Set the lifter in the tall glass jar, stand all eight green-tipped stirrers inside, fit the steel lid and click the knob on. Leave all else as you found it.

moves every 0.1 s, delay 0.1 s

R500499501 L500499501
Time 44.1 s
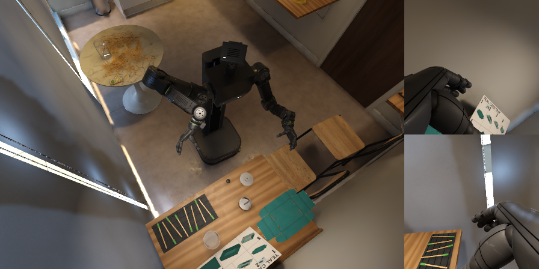C565 R485748345519565427403500475080t513490603i518589604m503590605r489590602l476588586e441704426 L618767366427490432431505572081t513510603i518411604m503411605r489410602l476412586e625823468

R501500501500500499500
R503504499500500497500
R509512496501499492500
R515523492501499485500
R522534489503500477500
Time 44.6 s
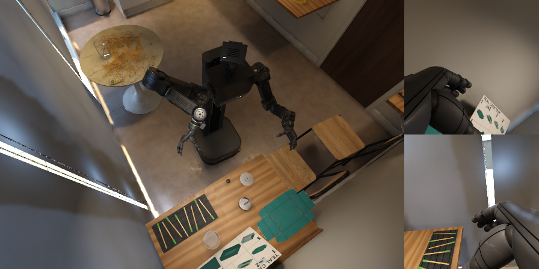C565 R487751344524564427403507475080t513490603i518589604m503590605r489590602l476588586e440705423 L618767366427490432431505572081t513510603i518411604m503411605r489410602l476412586e625823468

R529545487504501470500 L500500501
R535556488507503462500
R540566492511507455500
R544573497515512449500
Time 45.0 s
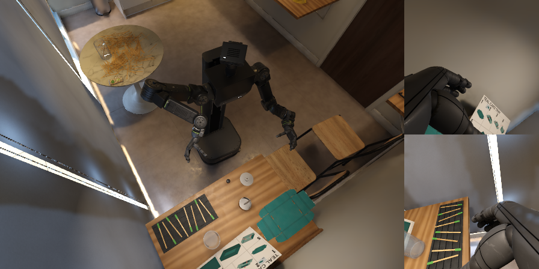C565 R496764340542558430410537478080t513490603i518589604m503590605r489590602l476588586e438713414 L618767366427490432431505572081t513510603i518411604m503411605r489410602l476412586e625823468

R546580504519518445500
R547584512524524441500
R545587521530531439500
R543587530536537439500e494612497
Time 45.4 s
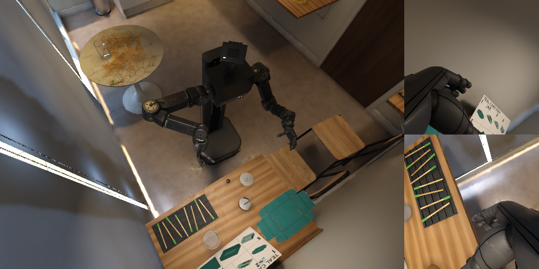C565 R511789340558541430446584505080t513490603i518589604m503590605r489590602l476588586e433737399 L618767366427490432431505572081t513510603i518411604m503411605r489410602l476412586e625823468

R540586538541543440500
R536582545545547443500
R531577550549551446500
R527570554551553450500e512593566
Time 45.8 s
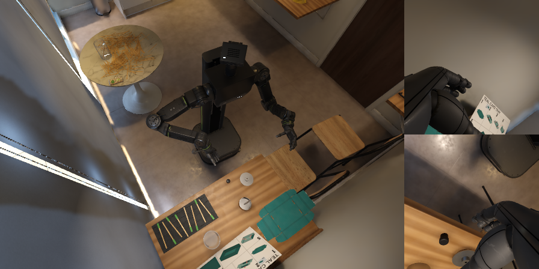C565 R523816351549539422519583553080t513490603i518589604m503590605r489590602l476588586e432772400 L618767366427490432431505573081t513510603i518411604m503411605r489410602l476412586e625823468

R522562556552553454500e517579577
R518554555551552458500e520564583
R513547552549550463500e523550586
R510539548546547467500e525537584
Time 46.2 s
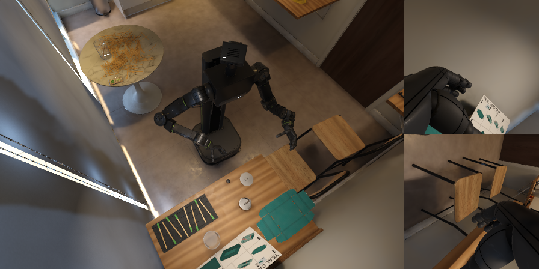C565 R529836368529563428582523553080t513490603i518589604m503590605r489590602l476588586e436799422 L618767366427490432431505573081t513510603i518411604m503411605r489410602l476412586e625823468

R507532544541543472500e526524579
R504526538536539476500e525515570
R502521532530533480500e523508560
R501516526524526485500e520503548
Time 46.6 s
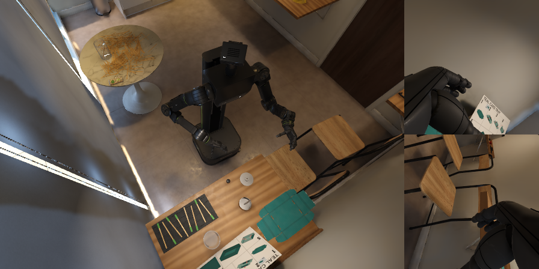C565 R531848382522583449597480509080t513490603i518589604m503590605r489590602l476588586e444809448 L618767366427490432431505573081t513510603i518411604m503411605r489410602l476412586e625823468

R500511519517519489500e515501535
R500506512510512493500e510500522
Re505500511
hold
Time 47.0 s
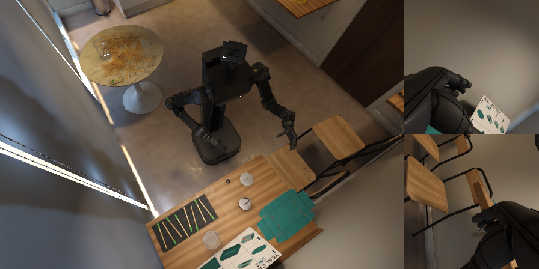C565 R532851388524589461593468484080t513490603i518589604m503590605r489590602l476588586e450810462 L618767366427490432431505573081t513510603i518411604m503411605r489410602l476412586e625823468

R499500501501501500500
hold
hold
hold
hold
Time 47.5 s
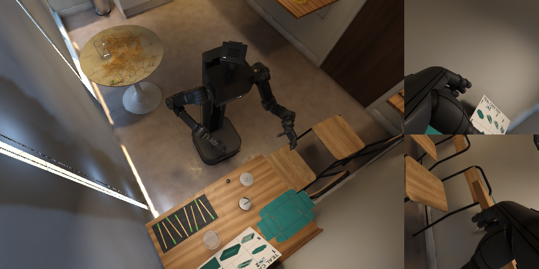C565 R531852388523589461593468482080t513490603i518589604m503590605r489590602l476588586e450810462 L618767366427490432431505573081t513510603i518411604m503411605r489410602l476412586e625823468

hold
R500499501
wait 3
B501497499
B502491496
B504482493
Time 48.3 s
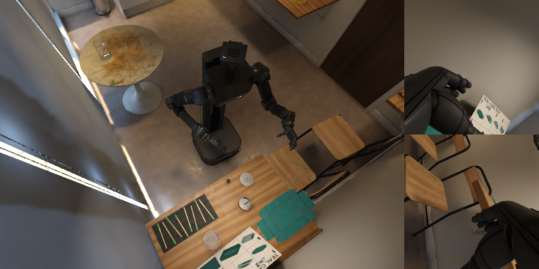C565 R531851388523589461593468482080t513490603i518589604m503590605r489590602l476588586e450810462 L617767365427490432431505573081t513510603i518411604m503411605r489410602l476412586e625823468

B507473490
B509465487
B510458484
B511451481
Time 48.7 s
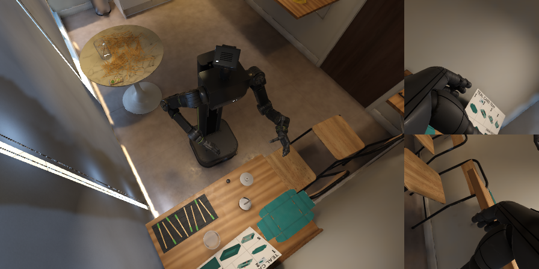C565 R518851380522589460593468479080t513490603i518589604m503590605r489590602l476588586e441810458 L603767355425490435434505575081t513510603i518411604m503411605r489410602l476412586e616823458

B513445479
B514440477
B515436475
B515433474
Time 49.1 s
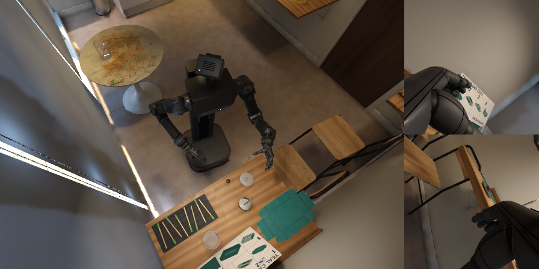C565 R492851366519589459591468473080t513490603i518589604m503590605r489590602l476588586e422810449 L576767335421490440439505579081t513510603i518411604m503411605r489410602l476412586e596823439

B516432474
B516431473
B516431473
B515433474
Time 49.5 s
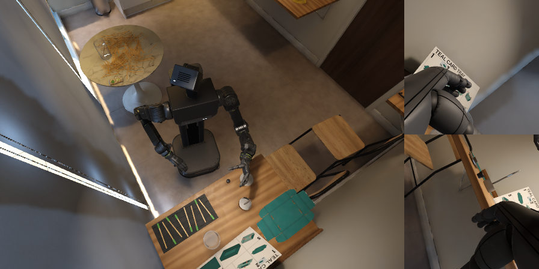C565 R460851352516589458589468466080t513490603i518589604m503590605r489590602l476588586e396810440 L540767314416490446445505584081t513510603i518411604m503411605r489410602l476412586e570823416

B515436476
B514439477
B513444478
B512450480
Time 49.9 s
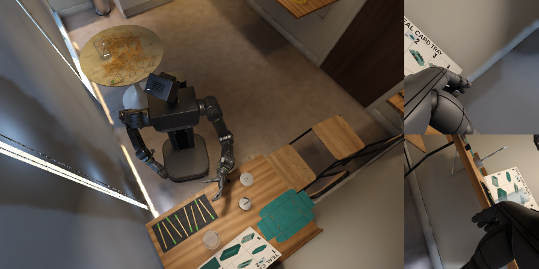C565 R425852340513589457585468459080t513490603i518589604m503590605r489590602l476588586e366810432 L502767295412490453452505588081t513510603i518411604m503411605r489410602l476412586e536823392

B511456483
B509463486
B507472489
B505480492
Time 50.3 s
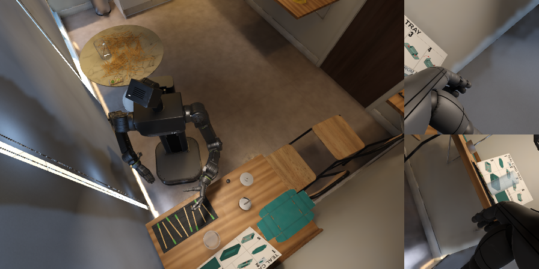C565 R407852335511589456584468456080t513490603i518589604m503590605r489590602l476588586e354810430 L483767287410490457456505590081t513510603i518411604m503411605r489410602l476412586e523823384

B503488496
hold
hold
hold
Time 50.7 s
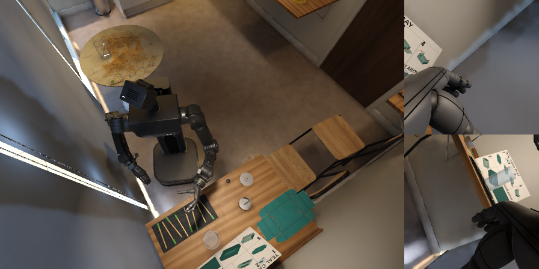C565 R403851333510589456583468455080t513490603i518589604m503590605r489590602l476588586e349810429 L478767285410490457457505590081t513510603i518411604m503411605r489410602l476412586e517823380

hold
hold
hold
hold
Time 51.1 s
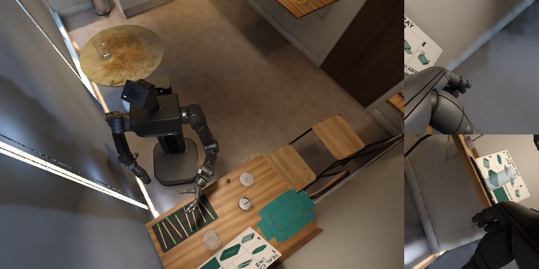C565 R403851333510589456583468455080t513490603i518589604m503590605r489590602l476588586e349810428 L478767285410490457457505590081t513510603i518411604m503411605r489410602l476412586e517823380

Li501500500r500513501l500504502
Li502500500m501500500r500537494l502524506
Lm502500500r502553471l505549493
Lr502541456l506550469
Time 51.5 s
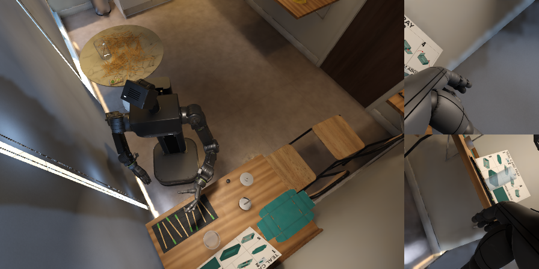C565 R403851333510589456583468455080t513490603i518589604m503590605r489590602l476588586e349810428 L478767285410490457457505590081t513510603i519411604m504411605r489436600l477428591e517823380

Lr502519464l504528462
Ll501506471
Ll500499489
L501500501t500499500i500504501m500502500r500499496l500500496
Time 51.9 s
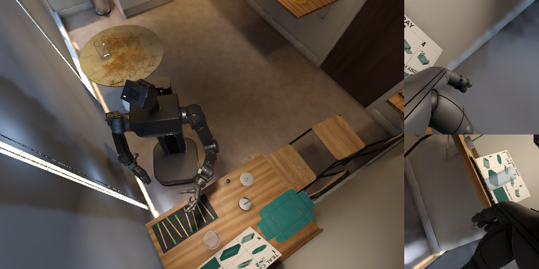C565 R403851333510589456583468455080t513490603i518589604m503590605r489590602l476588586e349810428 L478767285410490457457505590081t513511603i520411604m505411605r491467559l482467553e517823380

L510500502500501495500t500493501i500510501m500507500
L523501504499502490500t500488501i500514501m500512500l500500499
L534501505499503483500t500485501i500512500m500512500r500500499
L539501506498503479500t500487500i500511500m500512500
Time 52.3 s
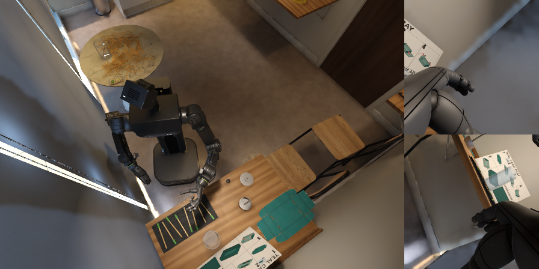C565 R403851333510589456583468455080t513490603i518589604m503590605r489590602l476588586e349810428 L482767286409496459458508591068t513502604i520423606m505420605r491466556l482467551e521822381

L540501506498504477500t500488500i500511500m500512500
L539501506498504476500t500487500i500511500m500512500
L539501505498504475500t500487500i500511500m500512500
L539501505498504475500i500506500m500505500
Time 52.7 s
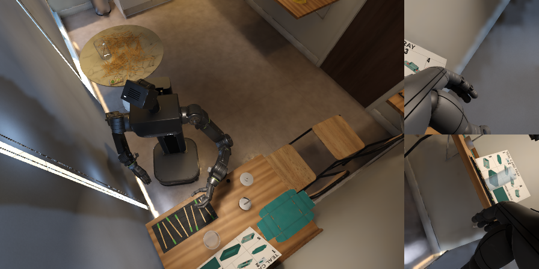C565 R403851333510589456583468455080t513490603i518589604m503590605r489590602l476588586e348810428 L496769288410521463467520592034t513484605i520438606m505436605r492466556l482467550e541810385

L539501505498504475500t500497500i500504500m500505500
L538501506498504475500t500499500i500503500m500502500
L537501506498504475500t501489497i500508498m500508498r500500498l500500498
L537501506498504475500t500499500i500501500m500501500r500500499l501500500
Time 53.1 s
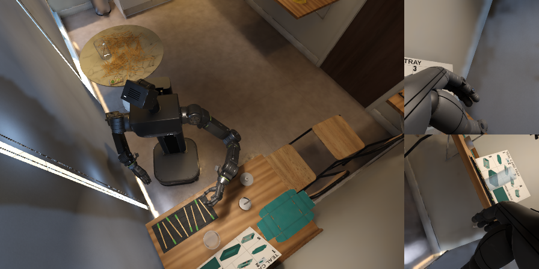C565 R403851333510589456583468455080t513490603i518589604m503590605r489590602l476588586e348810428 L507770289416541465476529593025t513480605i520443606m505441605r492466556l482467550e548802387

L537502506498504474500i500498500m500501500r500500501
L537502506498504474500r500500501l500500501
L537503506498504474500
L537502506498504475500
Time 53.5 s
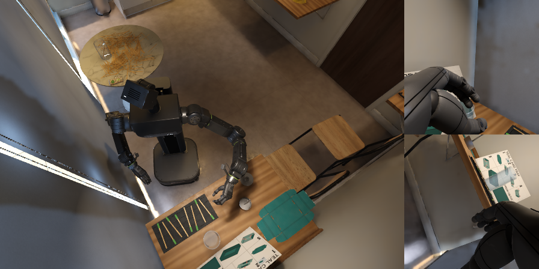C565 R403851333510589456583468455080t513490603i518589604m503590605r489590602l476588586e349810428 L519772290429562468489536593023t513479605i520443605m505443605r492466556l482467550e554794389

L537503506499504475500
L536503506499504475500
L536504506499504475500
L536504506498504475500
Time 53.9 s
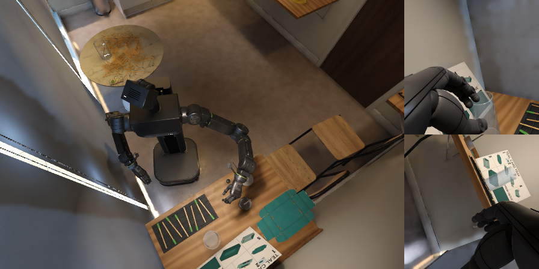C565 R403851333510589456583468455080t513490603i518589604m503590605r489590602l476588586e349810428 L532774292447579469504539592024t513479605i520443605m505443605r492466556l482467550e558788390

L535504506498504475500
L535505506498504474500
L535505505498504474500
L535506506499504474500
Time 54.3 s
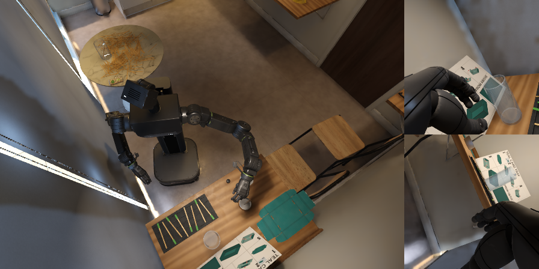C565 R403851333510589456583468455080t513490603i518589604m503590605r489590602l476588586e349810428 L546776294472591469520537591024t513479605i520443605m505443605r492466556l482467550e561781392

L535506506499504475500
L535507506499504475500
L534509506498504475500
L533510506498504475500
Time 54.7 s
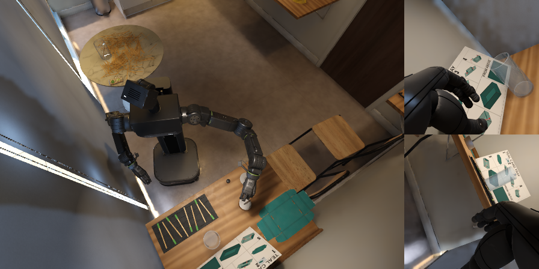C565 R403851333510589456583468455080t513490603i518589604m503590605r489590602l476588586e349810428 L556778295493595469532532589024t513479605i520443605m505443605r492466556l482467550e563778394

L530511505498504478500
L526513505499503483500
L518510503499502489500
L509506502500501494500
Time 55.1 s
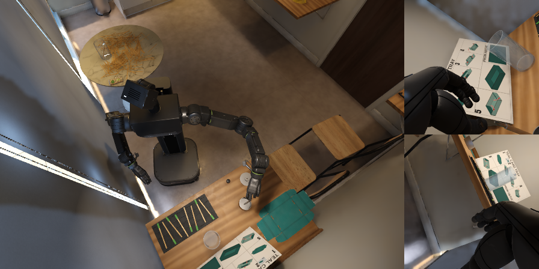C565 R403851333510589456583468455080t513490603i518589604m503590605r489590602l476588586e349810428 L567782296513594467542525587024t513479605i520443605m505443605r492466556l482467550e564776397

hold
L500500501
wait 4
L498499502
hold
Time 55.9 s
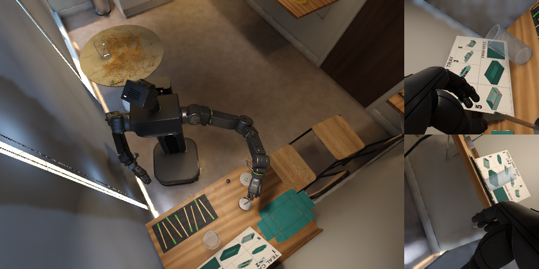C565 R403851333510589456583468455080t513490603i518589604m503590605r489590602l476588586e349810428 L568784297516593467544523587024t513479605i520443605m505443605r492466556l482467550e564776398

L498498502
L498498501
hold
hold
L499505495
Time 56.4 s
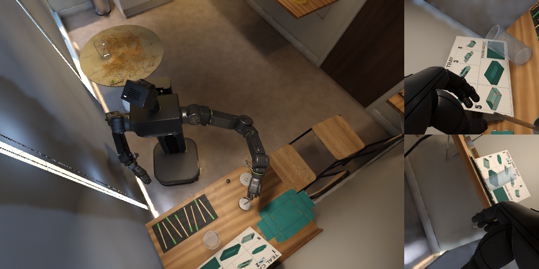C565 R403851333510589456583468455080t513490603i518589604m503590605r489590602l476588586e349810428 L568783297516593467544523587024t513479605i520443605m505443605r492466556l482467550e564776398

L500511490
L500519487
L500524487
L500528491
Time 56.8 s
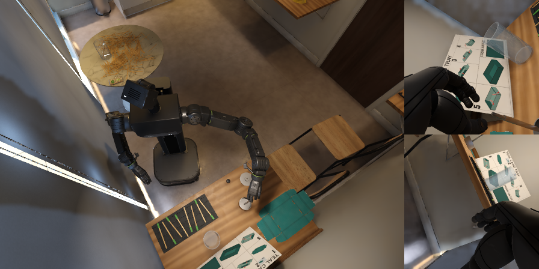C565 R403851333510589456583468455080t513490603i518589604m503590605r489590602l476588586e349810428 L568788293516593467544524587024t513479605i520443605m505443605r492466556l482467550e563779395

L500528495
L499526499
L499524501
L499520501
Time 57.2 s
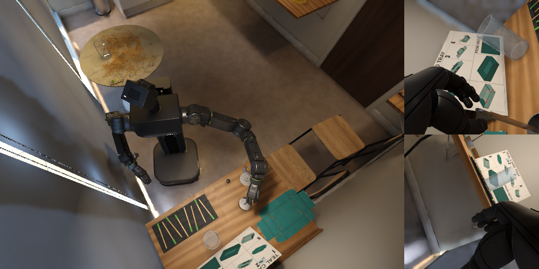C565 R403851333510589456583468455080t513490603i518589604m503590605r489590602l476588586e349810428 L569796292516593467544524587024t513479605i520443605m505443605r492466556l482467550e561782395

L499518501
L499514501
L499511501
hold
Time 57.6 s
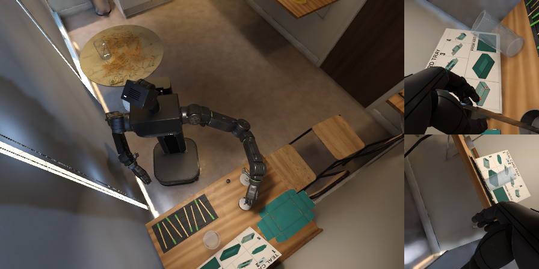C565 R403851333510589456583468455080t513490603i518589604m503590605r489590602l476588586e349810428 L569802292516593467544524587024t513479605i520443605m505443605r492466556l482467550e561785396

L499503501
hold
hold
hold
Lt500496500i500503500m500502500
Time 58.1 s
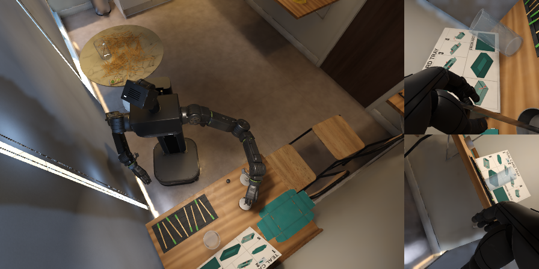C565 R403851333510589456583468455080t513490603i518589604m503590605r489590602l476588586e349810428 L569803292516593467544524587024t513479605i520443605m505443605r492466556l482467550e560785396

Lt500494500i500505500m500504500
Lt500494500m500504500
Lt500495500i500505500m500505500
Lt500495500i500505500m500504500
Lt500495500i500505500m500505500
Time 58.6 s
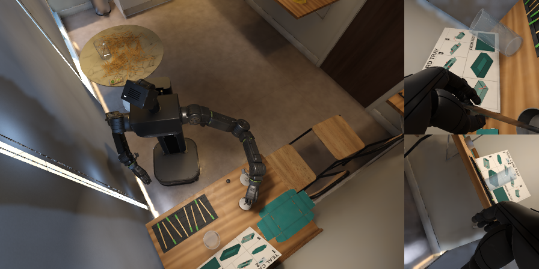C565 R403851333510589456583468455080t513490603i518589604m503590605r489590602l476588586e349810428 L569803292516593467544523587013t513473605i520448605m505447605r492466556l482467550e560785396

Lt500495500i500505500m500505500
Lt500495500i500505500m500505500
Lt500499500m500500499
Lt500495498i499502499m500502499r500500499l501500499
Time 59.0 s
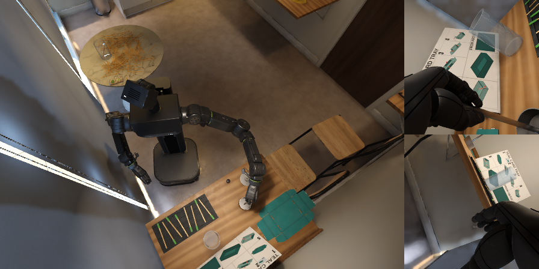C565 R403851333510589456583468455080t513490603i518589604m503590605r489590602l476588586e349810428 L568803292516593467544524587004t513469605i520453606m505452606r492466556l482467550e560785396

Lt501492497i499503498m500503498r500500497l501500498
Li499502498
Li499504498m500505498l500500498
Li499504499r500500498l500500498
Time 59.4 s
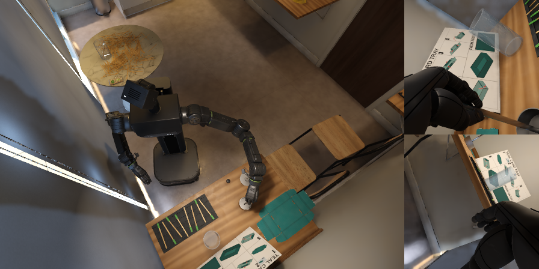C565 R403851333510589456583468455080t513490603i518589604m503590605r489590602l476588586e349810428 L569804292516593467544523587002t513467604i520453605m505452605r492466553l482467548e560785396

Lr500500498
Lt500493498r500500498l501500498
hold
Lr500499498l501501500
Lm500503499l501501500
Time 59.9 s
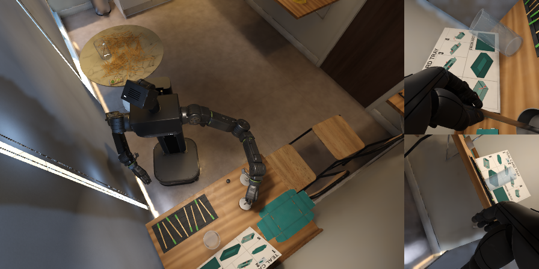C565 R403851333510589456583468455080t513490603i518589604m503590605r489590602l476588586e349810428 L569803292516593467544523587002t513467605i520454605m506452605r492466551l483467546e560785396

hold
hold
Lt501493498
hold
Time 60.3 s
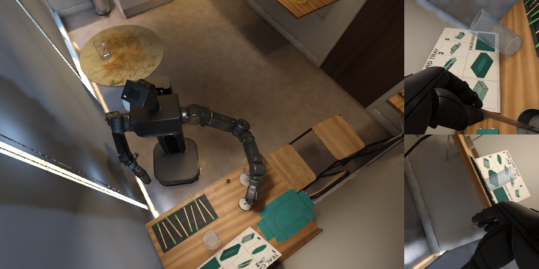C565 R403851333510589456583468455080t513490603i518589604m503590605r489590602l476588586e349810428 L569803292516593467544523587002t513467605i520454605m506452606r492466550l483468546e560785396

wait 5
L499498501
L499497501
hold
L499496501
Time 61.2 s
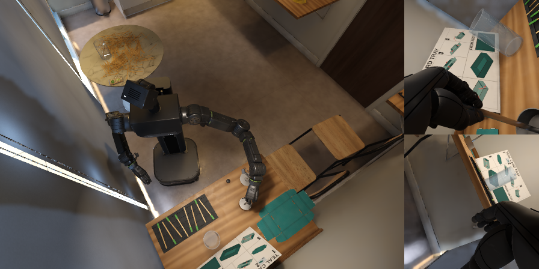C565 R403851333510589456583468455080t513490603i518589604m503590605r489590602l476588586e349810428 L569803292516593467544523587002t513467605i520454605m506452606r492466550l483468546e560785396

L499496501
L499493501
L498489500
L497483499
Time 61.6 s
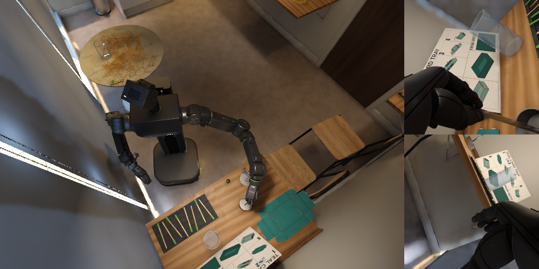C565 R403851333510589456583468455080t513490603i518589604m503590605r489590602l476588586e349810428 L569802292516593467544523587002t513467605i520454605m506451606r492466550l483468546e560785396

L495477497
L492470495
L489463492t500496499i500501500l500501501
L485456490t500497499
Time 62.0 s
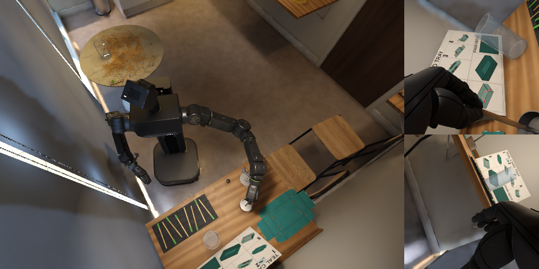C565 R403851333510589456583468455080t513490603i518589604m503590605r489590602l476588586e349810428 L568796291516593467544523587000t514464604i519456605m506452606r492466550l483468546e561783394

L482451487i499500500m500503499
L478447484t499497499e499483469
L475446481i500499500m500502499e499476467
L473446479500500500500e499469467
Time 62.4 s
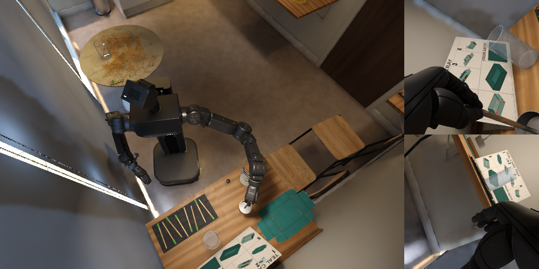C565 R403851333510589456583468455080t513490603i518589604m503590605r489590602l476588586e349810429 L563783287516593467544523587000t514464604i519456605m506452606r492466550l483469547e561779387

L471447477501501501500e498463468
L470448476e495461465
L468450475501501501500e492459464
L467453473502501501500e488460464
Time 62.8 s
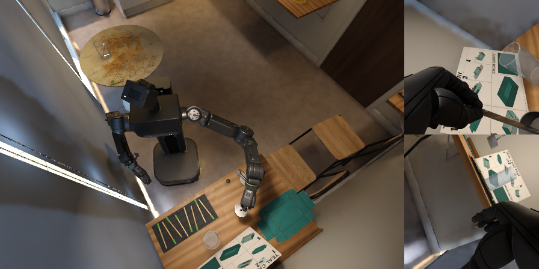C565 R403851333510589456583468455080t513490603i518589604m503590605r489590602l476588586e349810429 L554767279515594469544522587000t514464604i519455605m506451606r492466550l483469547e560768376

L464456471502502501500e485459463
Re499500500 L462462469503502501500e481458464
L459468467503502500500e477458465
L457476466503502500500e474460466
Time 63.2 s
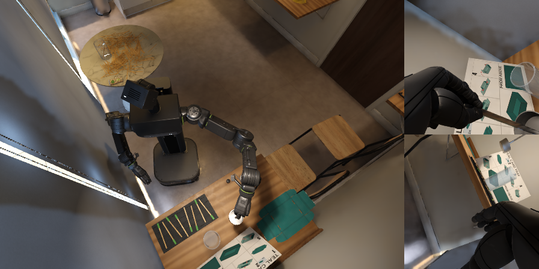C565 R403851333510589456583468455080t513490603i518589604m503590605r489590602l476588586e349810429 L543753270513595471545520587000t514464604i519455605m506451606r492466550l483469547e556756364

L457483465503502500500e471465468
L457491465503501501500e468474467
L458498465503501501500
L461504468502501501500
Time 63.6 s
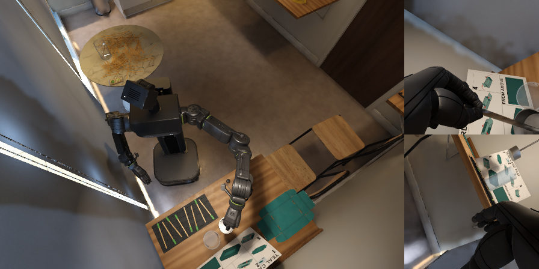C565 R403851333510589456583468455080t513490603i518589604m503590605r489590602l476588586e348810429 L530748259512596475547516587000t514464604i519455605m506451606r492466550l483469547e547744353

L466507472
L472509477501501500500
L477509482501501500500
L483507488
